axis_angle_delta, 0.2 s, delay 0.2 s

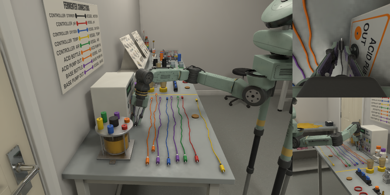R 839 47 22, 21 7 -98, 98 1 21, 18. Base. Camera 692 969 528, 9 -92 -37, -100 -8 -4

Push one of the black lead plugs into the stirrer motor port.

position: 0.0 0.0 -0.3; rotation: 0.39 0.92 0.02 0.1; gripper: 0.0
base: 0.0 0.0 0.0
